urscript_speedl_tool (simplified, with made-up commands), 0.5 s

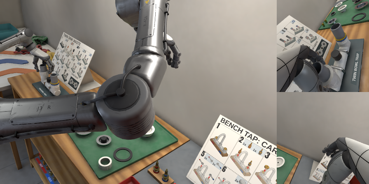R 78 353 770, 0 100 0, 89 0 47, 104, tips 9 -10 133, 25 112 135, 7 113 135, -11 113 131. L -567 731 1434, -1 100 -1, -100 -1 5, 63, tips 12 -11 134, 25 -90 136, 7 -90 136, -11 -46 65. Base. Camera 843, 3 51 86, 100 -5 0

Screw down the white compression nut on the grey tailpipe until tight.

right: speedl(in_tool([-0.001, 0.001, 0.001, 0.00, 0.00, 0.00]), a=5)
right: rq_move(0)
right: set_thumb([0.000, 0.000, 0.000])
right: set_index([0.000, 0.000, 0.000])
right: set_middle([0.000, 0.000, 0.000])
right: set_ring([0.000, 0.000, 0.000])
left: speedl(in_tool([0.001, -0.001, -0.001, 0.00, -0.01, -1.95]), a=5)
left: rq_move(104)
left: set_thumb([0.001, -0.002, 0.000])
left: set_index([0.000, 0.002, 0.000])
left: set_middle([0.000, 0.002, 0.000])
left: set_ring([0.000, 0.003, 0.007])
set_base([0.000, 0.000, 0.000])
